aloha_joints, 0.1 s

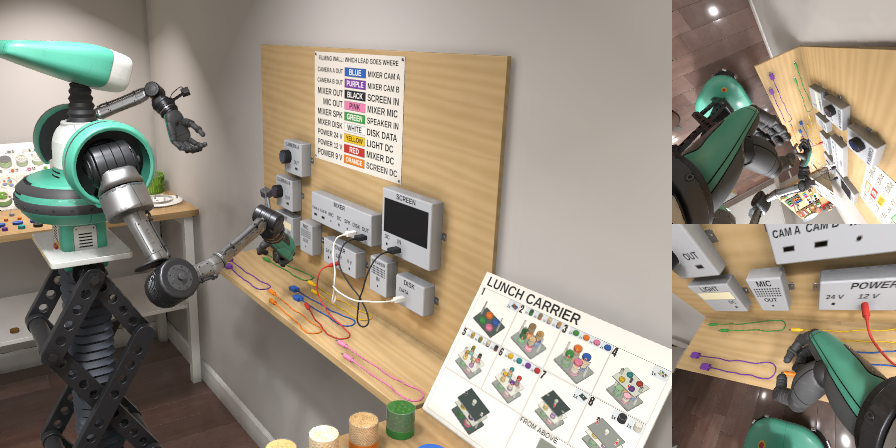R joints 11 31 -16 110 53 -69 49, 453 -105 121, -17 71 -69, 95 -6 -30, 9, tips 17 30 107, 18 65 108, 7 43 74, -10 41 66, -21 39 60. L joints -21 84 44 120 117 -75 134, 406 253 408, 35 -91 -21, -10 -25 96, 20, tips 15 -29 124, 21 -64 125, 4 -65 125, -12 -65 122, -28 -67 109. Torso joints 389. Base. Camera -347 -1742 737, 51 82 -28, 85 -53 1
[-0.373, 1.457, 0.761, 2.094, 2.042, -1.310, 2.336, 0.21, 0.015, -0.029, 0.124, 0.021, -0.064, 0.125, 0.004, -0.065, 0.125, -0.012, -0.065, 0.122, -0.028, -0.067, 0.109, 0.185, 0.540, -0.277, 1.919, 0.921, -1.203, 0.853, 0.09, 0.017, 0.030, 0.107, 0.018, 0.065, 0.108, 0.007, 0.043, 0.074, -0.010, 0.041, 0.066, -0.021, 0.039, 0.060, 0.389, 0.000, 0.000, 0.000]

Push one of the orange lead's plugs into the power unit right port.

[-0.373, 1.458, 0.761, 2.094, 2.042, -1.310, 2.337, 0.21, 0.015, -0.029, 0.124, 0.021, -0.064, 0.125, 0.004, -0.065, 0.125, -0.012, -0.065, 0.122, -0.028, -0.067, 0.109, 0.116, 0.540, -0.329, 1.918, 0.791, -1.066, 0.773, 0.10, 0.017, 0.030, 0.107, 0.017, 0.065, 0.108, 0.007, 0.043, 0.074, -0.010, 0.041, 0.066, -0.022, 0.040, 0.059, 0.389, 0.000, 0.000, 0.000]
